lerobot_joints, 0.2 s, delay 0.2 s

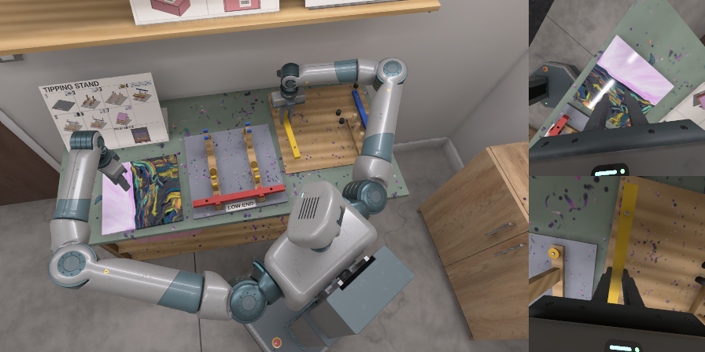R joints 119 56 -119 109 -76 80 74, 559 -349 88, 0 1 -100, -44 -90 0, 23. L joints 114 45 -104 84 106 -95 -32, 659 336 184, 0 0 -100, 94 34 0, 36. Torso joints 606. Base. Camera -43 283 1228, 35 -30 -89, -63 -77 1
{"right_j1.pos": 119.1, "right_j2.pos": 55.8, "right_j3.pos": -119.3, "right_j4.pos": 109.2, "right_j5.pos": -76.1, "right_j6.pos": 80.4, "right_j7.pos": 74.1, "right_grip.pos": 18, "left_j1.pos": 113.9, "left_j2.pos": 44.6, "left_j3.pos": -103.8, "left_j4.pos": 84.2, "left_j5.pos": 106.3, "left_j6.pos": -94.9, "left_j7.pos": -32.2, "left_grip.pos": 28, "t1.pos": 606.1, "forward.pos": 0.0, "left.pos": 0.0, "turn_left.pos": 0.0}

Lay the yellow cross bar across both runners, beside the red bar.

{"right_j1.pos": 120.0, "right_j2.pos": 55.6, "right_j3.pos": -118.7, "right_j4.pos": 108.9, "right_j5.pos": -75.2, "right_j6.pos": 81.6, "right_j7.pos": 73.7, "right_grip.pos": 0, "left_j1.pos": 113.9, "left_j2.pos": 44.7, "left_j3.pos": -103.8, "left_j4.pos": 84.2, "left_j5.pos": 106.3, "left_j6.pos": -94.9, "left_j7.pos": -32.2, "left_grip.pos": 28, "t1.pos": 606.2, "forward.pos": 0.0, "left.pos": 0.0, "turn_left.pos": 0.0}
